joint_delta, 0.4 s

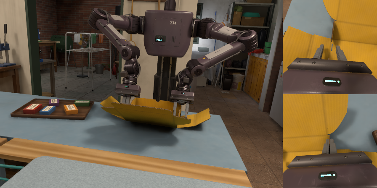R joints 94 27 -124 93 -45 -27 -25, 586 -124 861, 52 -1 -86, -3 -100 -1, 2. L joints 78 42 -117 111 -27 -57 -47, 512 127 844, 69 -1 -72, -1 -100 1, 42. Torso joints 755. Base. Camera 1494 119 1200, -95 -18 -26, -20 98 6

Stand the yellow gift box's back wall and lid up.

R469533446604658240446498 L510482443493587477464500 B500500500
